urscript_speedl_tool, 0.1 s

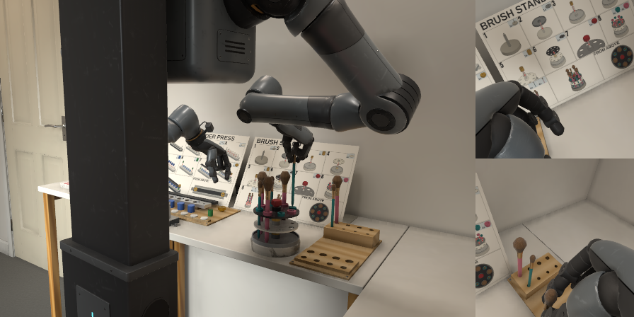R 163 188 1106, -6 91 41, 99 11 -11, 0, tips 16 37 123, 24 56 125, 6 45 64, -14 42 57. L -52 274 1247, 20 97 -16, -54 -2 -84, 20, tips 17 -21 123, 26 -71 124, 6 -44 75, -13 -40 67. Base. Camera 1250, 0 17 99, 100 -1 0

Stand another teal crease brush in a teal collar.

speedl(in_tool([-0.039, 0.011, 0.088, 0.00, 0.00, 0.00]), a=5) # right
rq_move(255) # right
set_thumb([0.000, 0.000, 0.000]) # right
set_index([0.000, 0.000, 0.000]) # right
set_middle([0.000, 0.000, 0.000]) # right
set_ring([0.000, 0.000, 0.000]) # right
speedl(in_tool([0.000, 0.000, 0.000, 0.00, 0.00, 0.00]), a=5) # left
rq_move(201) # left
set_thumb([0.000, 0.000, 0.000]) # left
set_index([0.000, 0.000, 0.000]) # left
set_middle([0.000, 0.000, 0.000]) # left
set_ring([0.000, 0.000, 0.000]) # left
set_base([0.000, 0.000, 0.00])
